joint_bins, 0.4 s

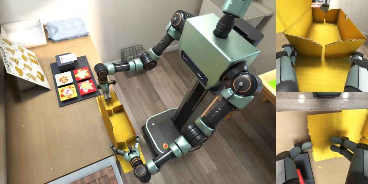R joints 25 6 75 16 -100 -89, 550 -238 11, 0 19 -98, 2 98 19, 43, tips 0 -32 131, 12 27 131, -12 28 130. L joints 31 8 43 72 -87 -17, 559 105 23, 3 -91 -42, -100 -2 -1, 126, tips 0 85 140, 12 -77 144, -12 -76 146. Torso joints 746. Base. Camera 700 421 1028, -30 -49 -82, -90 43 7

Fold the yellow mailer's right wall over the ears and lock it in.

128 131 120 130 135 125 78 128 129 128 128 128 128 128 128 128 128 128 128 128 128 128 255 128 128 128 128 128 128 128 128 128 128 128 128 128
